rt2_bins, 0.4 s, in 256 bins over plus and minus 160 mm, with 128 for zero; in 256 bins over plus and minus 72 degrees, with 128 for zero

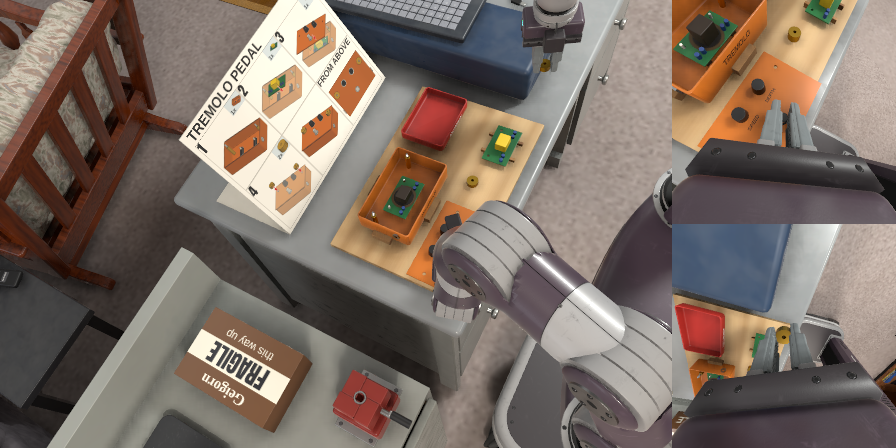R 370 -393 903, 0 0 -100, -90 -44 0, 20. L 368 -38 799, 23 -64 -73, -94 -33 0, 12. Base. Camera 186 362 1827, 37 -29 -88, -86 -48 -19

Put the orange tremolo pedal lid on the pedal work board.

0 128 128 128 128 128 128 255 128 128 128 128 128 128 152 128 128 128
